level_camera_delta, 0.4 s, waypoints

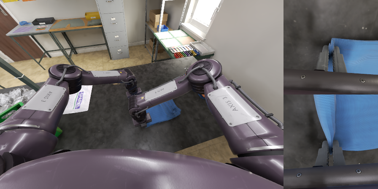R 18 665 222, 16 99 4, 94 -16 29, 8. L -42 666 428, 15 99 5, 94 -16 29, 8. Base. Head 4 54. Camera 688, 0 81 59, 100 0 0

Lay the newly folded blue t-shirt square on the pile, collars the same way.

R545351509497502514497 L542350509496501513496 B500500500
